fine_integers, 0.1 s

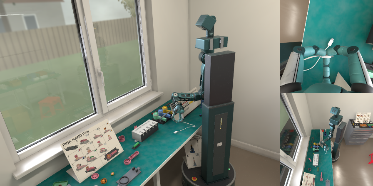R 12 305 859, -29 25 -92, 92 35 -20, 7, tips 0 -9 133, 8 5 133, -14 8 136. Base. Camera -1454 923 1803, 91 -19 -37, -24 -97 -10
1234,30454,85926,-16008,-22383,-439,664,0,-934,13294,817,472,13316,-1393,804,13551,0,0,0

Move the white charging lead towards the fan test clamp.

4240,32540,82470,-17171,-22914,-352,0,0,-545,12970,78,80,12693,-13,58,12596,0,0,1
